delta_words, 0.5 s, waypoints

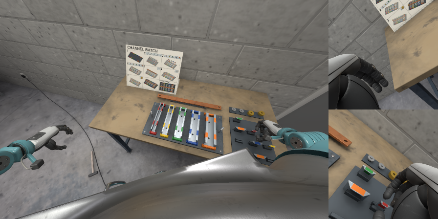R 478 539 223, -5 100 3, 38 -1 93, 14, tips 18 27 106, 18 67 107, 6 43 74. L -460 503 179, 0 99 14, -1 14 -99, 50, tips 15 -15 125, 21 -79 126, 4 -79 125. Base. Head -15 55. Camera 639, 0 82 57, 100 0 0

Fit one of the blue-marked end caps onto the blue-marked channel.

R right 36 down 47 near 30 tipaway 3 ccw 2 tipright 5 open 1t500500500i500500500m500500500 L right 0 open 1t500500500i500501500m500499500 B500500500
